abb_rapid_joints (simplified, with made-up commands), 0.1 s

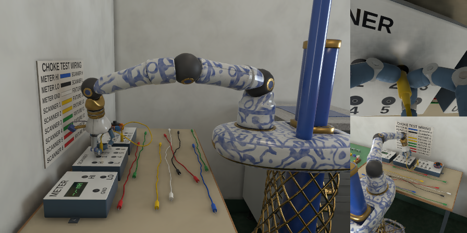R joints -34 78 -61 58 48 72 89, 654 38 863, -4 -26 -97, -17 -95 26, 5, tips 0 -18 132, 5 3 131, -6 4 132. Torso joints 569. Base. Camera 413 1010 1210, -3 -98 -21, -100 3 3
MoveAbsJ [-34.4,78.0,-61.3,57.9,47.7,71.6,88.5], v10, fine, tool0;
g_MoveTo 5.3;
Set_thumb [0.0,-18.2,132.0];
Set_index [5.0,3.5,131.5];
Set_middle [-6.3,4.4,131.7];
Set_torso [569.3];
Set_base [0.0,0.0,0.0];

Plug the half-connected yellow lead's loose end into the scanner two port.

MoveAbsJ [-34.0,78.7,-61.0,57.2,47.8,71.5,88.8], v30, fine, tool0;
g_MoveTo 0.0;
Set_thumb [0.0,-8.5,126.5];
Set_index [-6.9,-3.8,122.8];
Set_middle [5.7,-3.0,123.1];
Set_base [0.1,-0.1,0.0];
